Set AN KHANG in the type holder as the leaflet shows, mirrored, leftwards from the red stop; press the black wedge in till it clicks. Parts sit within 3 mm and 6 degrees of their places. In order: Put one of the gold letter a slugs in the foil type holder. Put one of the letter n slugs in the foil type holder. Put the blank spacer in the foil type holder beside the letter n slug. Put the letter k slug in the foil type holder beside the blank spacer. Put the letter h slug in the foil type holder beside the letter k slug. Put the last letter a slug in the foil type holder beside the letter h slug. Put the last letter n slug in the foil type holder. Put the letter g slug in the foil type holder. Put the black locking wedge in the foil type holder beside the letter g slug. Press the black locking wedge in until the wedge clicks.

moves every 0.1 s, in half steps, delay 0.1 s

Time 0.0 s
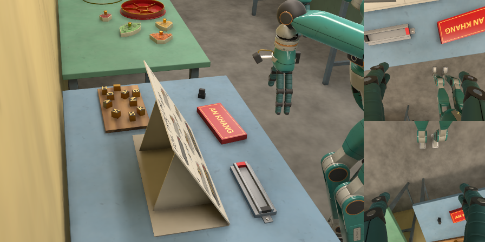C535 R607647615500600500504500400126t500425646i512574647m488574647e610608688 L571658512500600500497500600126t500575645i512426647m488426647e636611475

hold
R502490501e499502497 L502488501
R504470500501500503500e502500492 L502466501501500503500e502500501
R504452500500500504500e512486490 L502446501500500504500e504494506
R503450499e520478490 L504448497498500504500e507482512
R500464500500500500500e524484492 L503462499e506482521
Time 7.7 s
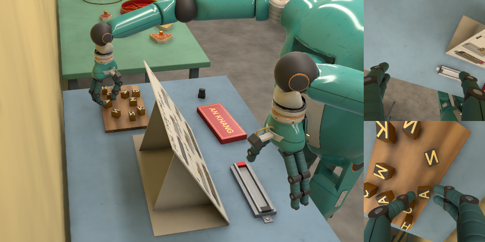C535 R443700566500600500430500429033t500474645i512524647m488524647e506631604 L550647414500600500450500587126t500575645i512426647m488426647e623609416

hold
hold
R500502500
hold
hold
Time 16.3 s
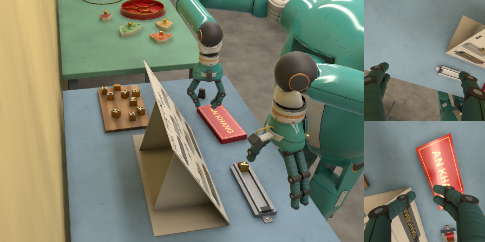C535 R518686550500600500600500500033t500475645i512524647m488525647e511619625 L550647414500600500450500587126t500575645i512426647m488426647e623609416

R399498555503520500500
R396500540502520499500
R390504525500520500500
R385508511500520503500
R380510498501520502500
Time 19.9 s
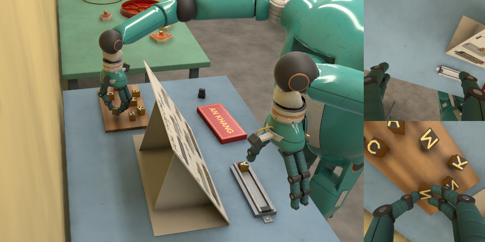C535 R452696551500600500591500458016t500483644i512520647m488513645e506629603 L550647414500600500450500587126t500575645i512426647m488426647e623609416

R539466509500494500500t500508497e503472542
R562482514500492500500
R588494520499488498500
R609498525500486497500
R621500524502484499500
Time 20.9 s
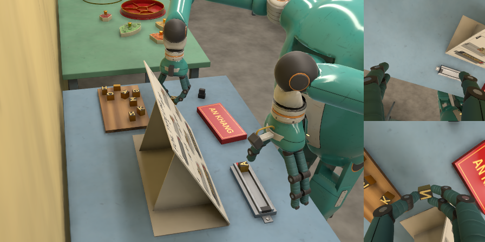C535 R505691557499600500598501481016t500483644i512519647m488513645e513620631 L550647414500600500450500587126t500575645i512426647m488426647e623609416

R604500450500484497500
R595500434499484498500
R586500418500484500500
R580498406500484500500e471524381
R573498396500484497500i500487495e479520368
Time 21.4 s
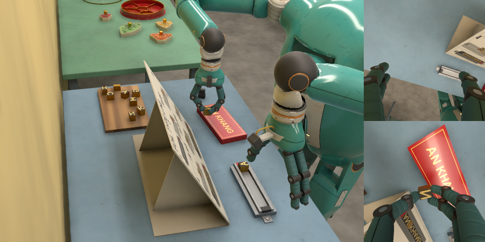C535 R531691538499600500600501496016t500483644i512519647m488513645e507626609 L550647414500600500450500587126t500575645i512426647m488426647e623609416

R561500390499484498500e491518364
R553500385499482498500
R545498381500482500500
R540498380500484500500m500500501
R534500379497484500500
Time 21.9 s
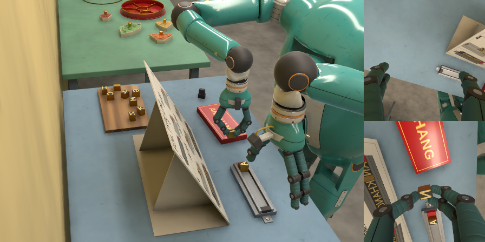C535 R545691507500600501599500512016t500483644i512519646m488513645e509630572 L550647414500600500450500587126t500575645i512426647m488426647e623609416

R529500386497484500500
R522500398498486501500
R515508418498490501500
R510516441497492500500
R504522468
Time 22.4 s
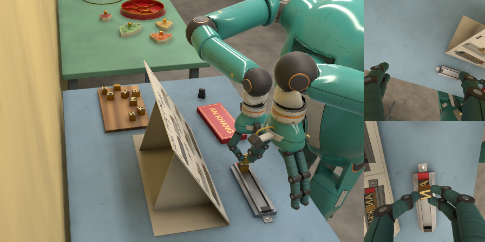C535 R552693482500600500597500524016t500483644i512519646m488513646e520631550 L550647414500600500450500587126t500575645i512426647m488426647e623609416

R501522487
R499516498
hold
hold
R500498500
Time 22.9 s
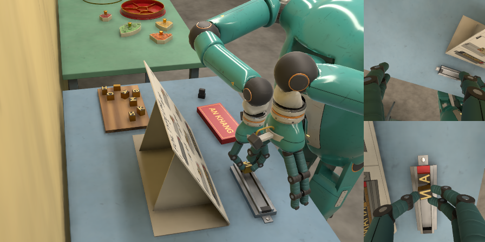C535 R552696480500600499597500524016t500483644i512519646m488513646e521633549 L550647414500600500450500587126t500575645i512426647m488426647e623609416

R500500500500502500500
R500504497501520502500
R499508496501536502500
R499510496501528502500
R499510498
R500510500
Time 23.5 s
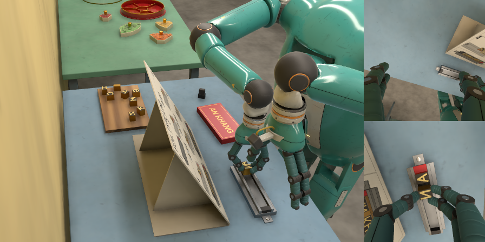C535 R552698479499600500600501506016t500483644i512519646m488513646e522635548 L550647414500600500450500587126t500575645i512426647m488426647e623609416

R501510502
R501508504
R499508508t500507498i500486495
R497504510
R497502510
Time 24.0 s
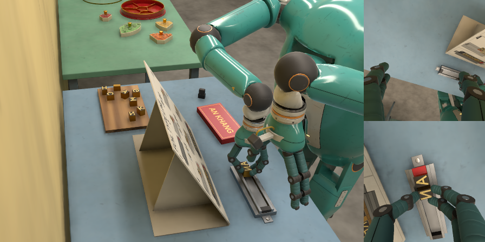C535 R552700480499600500600501506016t500483644i512519646m488514646e521636549 L550647414500600500450500587126t500575645i512426647m488426647e623609416

hold
hold
Rt500507498i500489496
Rt500502499i500496499
Rt500499500i500501500m500501500
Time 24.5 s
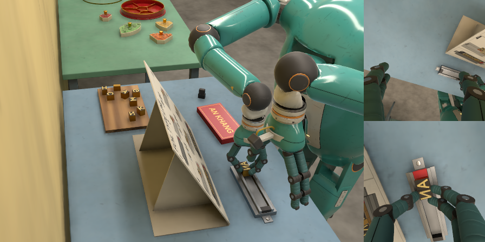C535 R551700481499600500600501506016t500483645i512519646m488513646e521636550 L550647414500600500450500587126t500575645i512426647m488426647e623609416

Rt500498500i500502500m500502500
Rt500497500i500503500m500504500
Rt500496500i500504500m500505500
Rt500495500i500505500m500510500
Rm500511500
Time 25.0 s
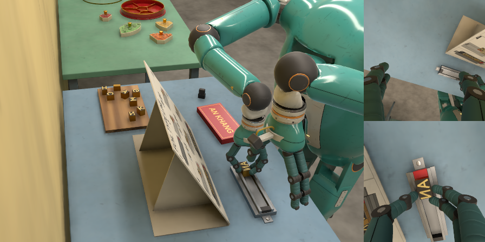C535 R551700481499600500600501506025t500478645i512523647m488518646e521636550 L550647414500600500450500587126t500575645i512426647m488426647e623609416

Rt500497500i500501500m500506500
hold
Ri500499500
R500490500500500497500
R500478503
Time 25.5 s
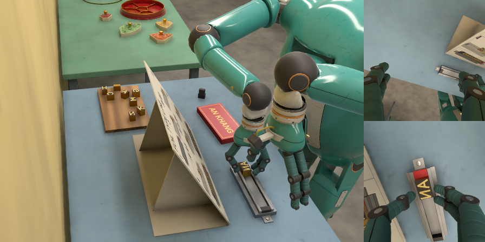C535 R551699481500600500600500506033t500475645i512525647m488525646e521636550 L550647414500600500450500587126t500575645i512426647m488426647e623609416

R498462511e491472509
R498452524
R491454546
R487466568
R479468591502498499500
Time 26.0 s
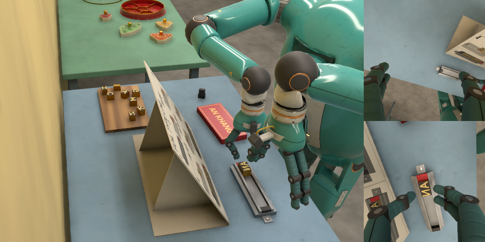C535 R550689489500600500600500506033t500475645i512525647m488525646e515629558 L550647414500600500450500587126t500575645i512426647m488426647e623609416

R471466607
R461468614
R455472616502498499500
R446474613
R439478610e493472631
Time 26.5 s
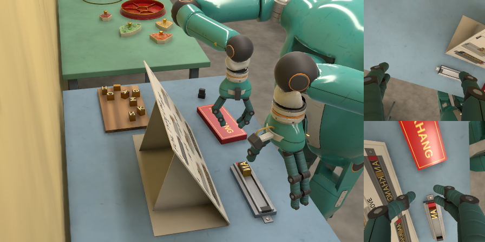C535 R540681518501600500600499508033t500475645i512525647m488525646e506624590 L550647414500600500450500587126t500575645i512426647m488426647e623609416

R430484605500498500500e505470630
R423488602
R420492597503498500500
R415494594503498500500
R409500590
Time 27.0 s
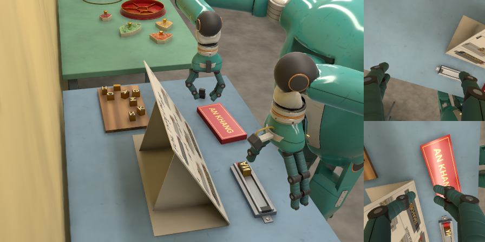C535 R516677549501600500600499510033t500475645i512525647m488525646e510617624 L550647414499600500450500587126t500575645i512426647m488426647e623609416

R406504585
R402510580500498500500
R400514577
R398516574501498502500
R398518571e512498516
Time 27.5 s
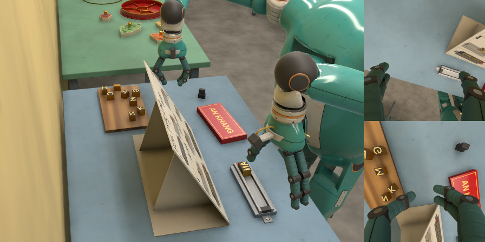C535 R492679568501600500599499510033t500475645i512525647m488525646e518615639 L550647414500600500450500587126t500575645i512426647m488426647e623609416

R396524568501498502500e504502505
R395528566
R398534564501498502500
R397532559
R410530550500498503500
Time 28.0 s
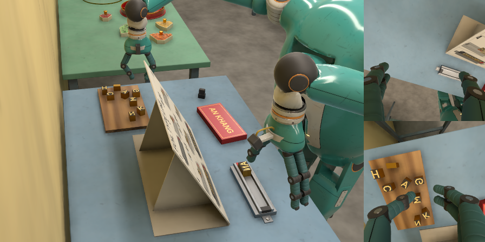C535 R463687587501600501599499512033t500475645i512525647m488525646e516620636 L550647414500600500450500587126t500575645i512426647m488426647e623609416

R428530540
R451526525
R475522513
R489512505
hold
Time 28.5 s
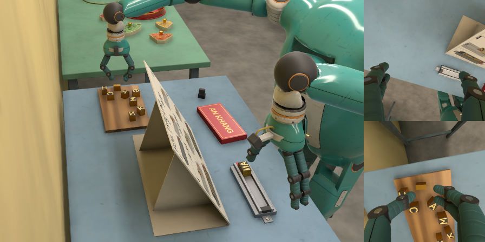C535 R448693595501600500599499512033t500475645i512525647m488525646e513625631 L550647414500600500450500587126t500575645i512426647m488426647e623609416

hold
hold
R499508498
R496516498
R496526498
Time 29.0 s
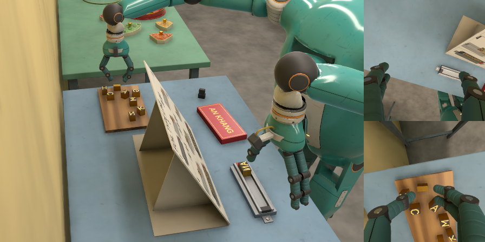C535 R448695594500600500599500513033t500475645i512525647m488525646e513626630 L550647414500600500450500587126t500575645i512426647m488426647e623609416

R497530500
R500526500
R500520500
R500510500
hold
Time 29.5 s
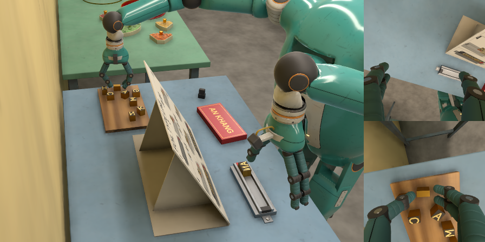C535 R448701594500600500599500513033t500475645i512525647m488525646e513629629 L550647414500600500450500587126t500575645i512426647m488426647e623609416

hold
Rt500503501i500496500m500497501
Rt500511501i500488500m500489501
Rt500511500i500488500m500489500
Rt500501499i500500499m500500499
Rt500502498i500499498m500501499
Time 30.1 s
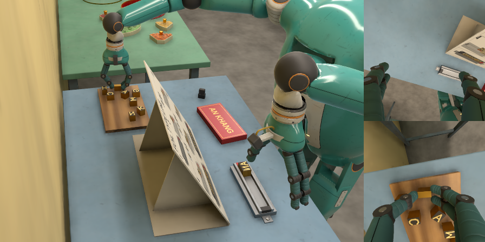C535 R448701594500600500599500513020t500481646i512519648m488516647e513629629 L550647414500600500450500587126t500575645i512426647m488426647e623609416

Rt500506496i500495497m500499498
R500498500t500508496i500493497m500495498
R500488500
R500474500t500508498i500490497m500496499
R506460498497498500500
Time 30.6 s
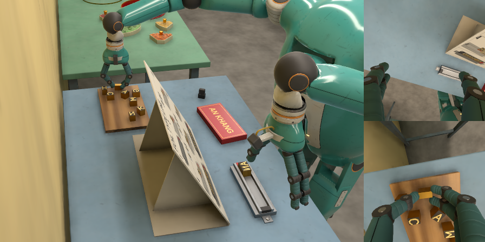C535 R448699594500600500599500512018t500483644i512520646m488515645e513627630 L550647414500600500450500587126t500575645i512426647m488426647e623609416

R517452493e506468515
R538464485i500489497
R560482474i500488497m500499500
R585496464502498499500
R601496455
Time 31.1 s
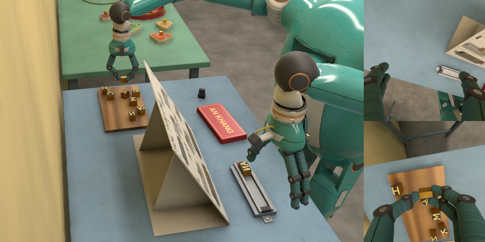C535 R461691589500600500599500514016t500483644i512519647m488514644e517620638 L550647414500600500450500587126t500575645i512426647m488426647e623609417

R613498448499498498500
R617500443499498498500
R616500439499496498500
R612500437e496494495
R610500431500498497500
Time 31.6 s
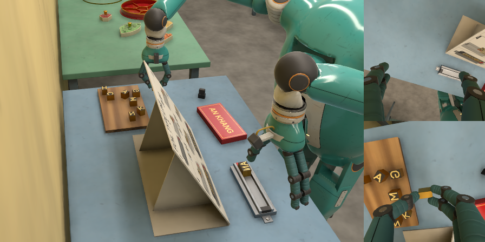C535 R489691575499600499599501516016t500483645i512519647m488514645e520617642 L550647414500600500450500587126t500575645i512426647m488426647e623609416

R607500426500498497500
R603498421499496498500
R598500417
R595500412500498500500
R588500407500498500500e459530394
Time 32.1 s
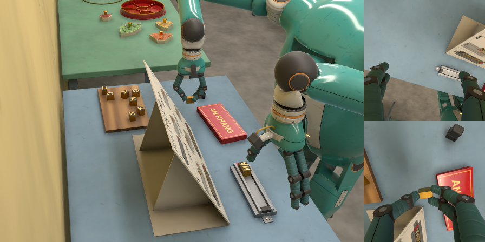C535 R518691555500600500598500519016t500483645i512519647m488514645e511624627 L550647414500600500450500587126t500575645i512426647m488426647e623609416

R582498402499496498500
R578498397t500508498i500487496m500499500
R571500393499498498500
R564500387
R554498383500498500500
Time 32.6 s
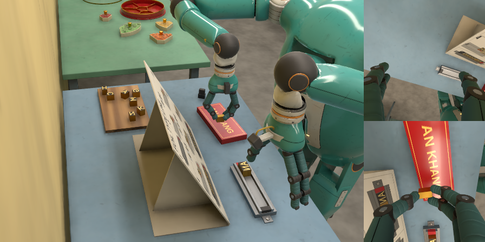C535 R540690527500600500598500521016t500483645i512519647m488513645e506632591 L550647414500600500450500587126t500575645i512426647m488426647e623609416

R548498379500496500500
R540500378
R532500376499496498500
R522498380
R517500390497498500500
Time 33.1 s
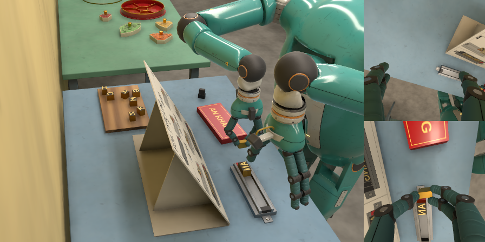C535 R552690494501600501597499524016t500483645i512519647m488513645e516633557 L550647414500600500450500587126t500575645i512426647m488426647e623609416

R510508411
R503516436498498501500
R499522464
R499524486
R499516498497500500500
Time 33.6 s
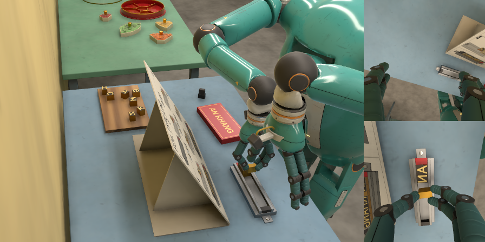C535 R554694476500600501597499525016t500483645i512519647m488513645e524635545 L550647414500600500450500587126t500575645i512426647m488426647e623609416

hold
hold
hold
R500500500
R498504497501506502500
R496508495501512502500
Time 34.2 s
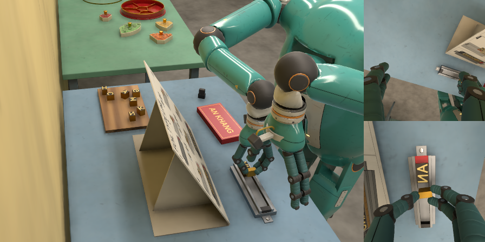C535 R554695475501600500597500525016t500483645i512519647m488513645e524635545 L550647414500600500450500587126t500575645i512426647m488426647e623609416

R496508495501514502500
R498508497
R499510498
R500512500
R500512500
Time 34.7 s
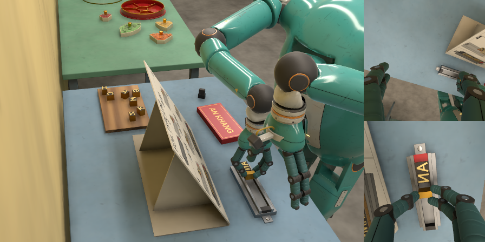C535 R553698475500600500598500518016t500483645i512519647m488513645e525637544 L550647414500600500450500587126t500575645i512426647m488426647e623609416

R500510500
R500508500
R500506500
hold
hold
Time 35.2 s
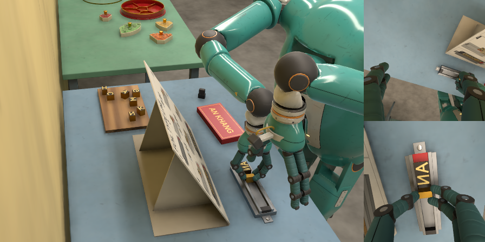C535 R553700475500600500598500518016t500483645i512519647m488513645e526638544 L550647414500600500450500587126t500575645i512426647m488426647e623609416

Rt500507497i500491496
Rt500503499i500496499
R500502500t500499500i500501500m500501500
Rt500498500i500502500m500502500
Rt500497500i500504500m500504500
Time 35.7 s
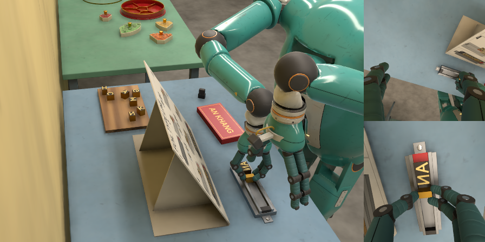C535 R553700475500600500598500518019t500481646i512519646m488514645e526638544 L550647414500600500450500587126t500575645i512426647m488426647e623609416

Rt500496500i500505501m500505501
Rt500495500i500507501m500509501
Rt500496500i500507501m500507501
Ri500507501m500505501
Ri500502500m500503501
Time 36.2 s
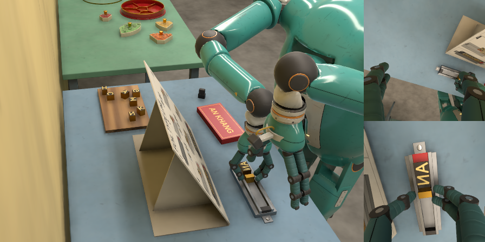C535 R553700475500600500598500518032t500475646i512526647m488522645e526638544 L550647414500600500450500587126t500575645i512426647m488426647e623609416

Ri500499500m500503501
R500490500i500497500m500504501
R498478501i500498500
R497464510499504498500m500502501e487474509
R495456523499506498500m500500501e480472520
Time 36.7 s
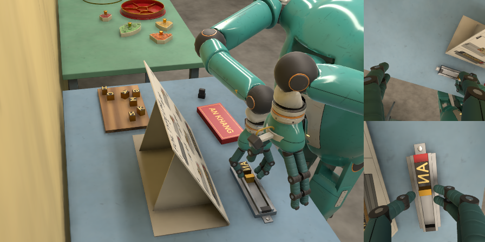C535 R553695476500600500599500516033t500475646i512525647m488526647e524635545 L550647414500600500450500587126t500575645i512426647m488426647e623609416

R490460544500510500500m500499500
R483472566500516500500
R475478589500524500500
R468476607502528499500
R462474616502530499500
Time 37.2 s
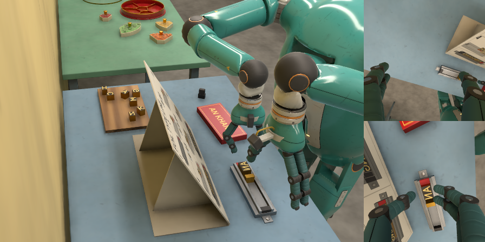C535 R547687495500600499600500499033t500475646i512525647m488524647e513632563 L550647414500600500450500587126t500575645i512426647m488426647e623609416

R460476615502530499500
R452478615503530500500
R446482613503530500500
R441484609502530499500
R437486607502530499500
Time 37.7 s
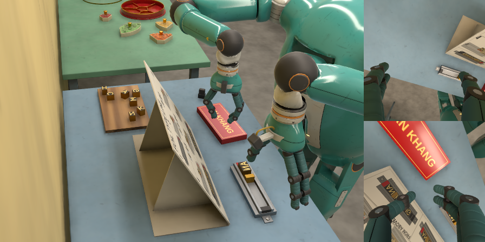C535 R533682526500600499596500470033t500475646i512525647m488524647e506628597 L550647414500600500450500587126t500575645i512426647m488426647e623609416

R429488603502530499500e514470626
R422492598502532499500e524468618
R414498589501532502500e530472604
R408502581501530502500
R405506566500528500500
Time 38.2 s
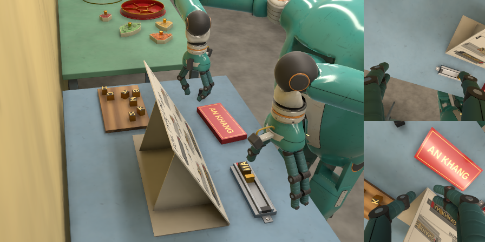C535 R508680554500600499581500442033t500475646i512525647m488524647e512621627 L550647414499600500450500587126t500575645i512426647m488426647e623609417

R405512553502526499500
R410518535501524502500
R410524523501524502500
R415528505501524502500
R423530489501522502500
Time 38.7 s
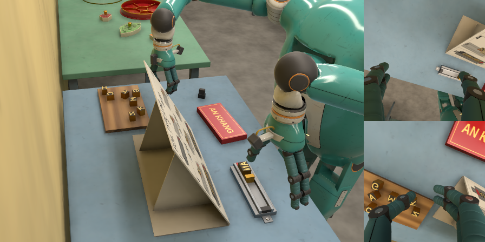C535 R485685560501600500567500426033t500475646i512525647m488524647e513623630 L550647414500600500450500587126t500575645i512426647m488426647e623609416

R431532476501520502500
R441534469500518503500
R460530475498514501500
R478522486
R491512494501502502500
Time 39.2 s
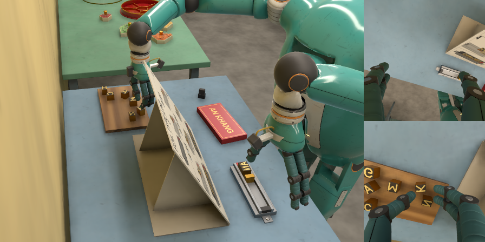C535 R472693554501600500556499417033t500475646i512525647m488524647e509629619 L550647414500600500450500587126t500575645i512426647m488426647e623609416

hold
hold
R500500500
hold
R501494504
R501486509498500501500
